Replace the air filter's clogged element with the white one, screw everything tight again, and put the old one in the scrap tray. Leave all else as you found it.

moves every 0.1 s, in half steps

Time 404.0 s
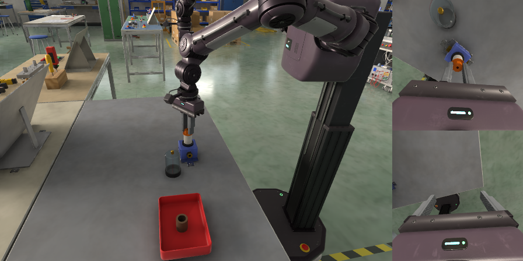C530 R486569549500600499499501600110e554488581 L493607435500600500431500572022e545500394

hold
hold
L502498500500498500510
L502498500500496500509
L502498500500496500500
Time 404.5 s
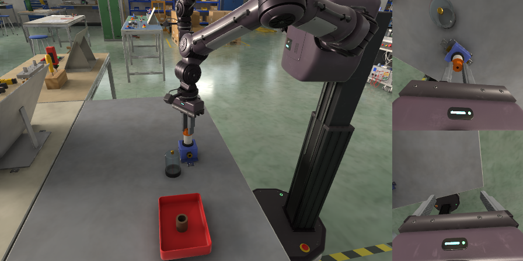C530 R487569549500600499499501600110e554488581 L493607435500600500430500571022e545500394

L504498500500496500500
L504498500500486500500
L502498498500470500500
L502500498500434500500
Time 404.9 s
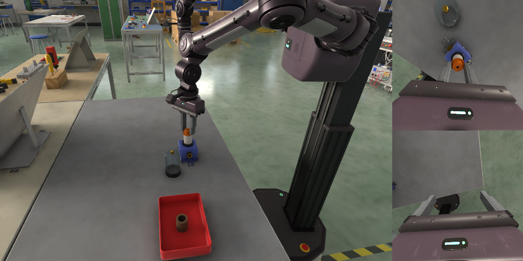C530 R486569549500600499499501600110e554488581 L494606435500600500422500562031e545500393

L502500500500400500500
L502498500500386500500
L502498498500382502500
L504500498500382502500
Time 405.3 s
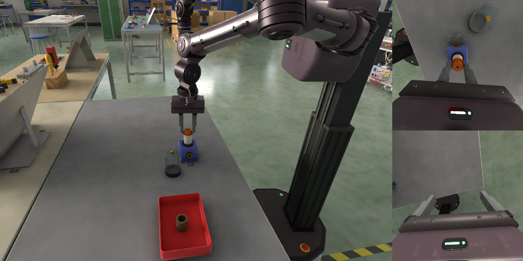C530 R486569549500600499499501600110e553488581 L493606435500600500401500485031e545506390

L504500500500382500500
L502498500500382500500
L502498500500382500500e496518502
L502500500500382500500e496502506
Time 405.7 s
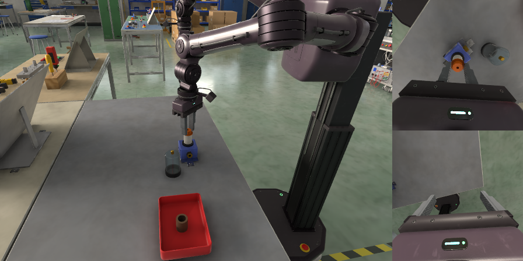C530 R486569549500600499499501600110e553488581 L494607435500600500450500413031e545511388

L502498500500382500500
L502498500500384500500e496500506
L504500500500382500500
L504498500500382500500e494498510
